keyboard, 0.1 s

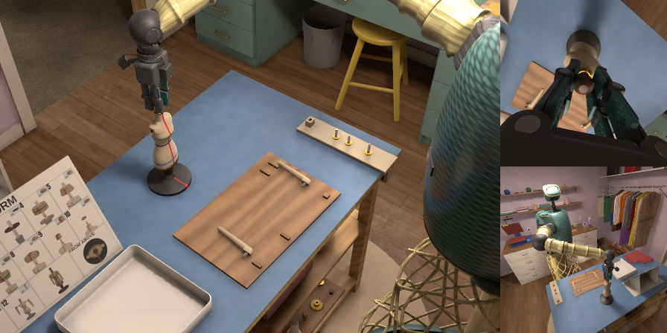R -266 1094 1298, -1 100 0, 37 0 93, 21. Base. Camera 1400, -1 72 69, 100 2 0

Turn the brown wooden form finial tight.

> e11 x6
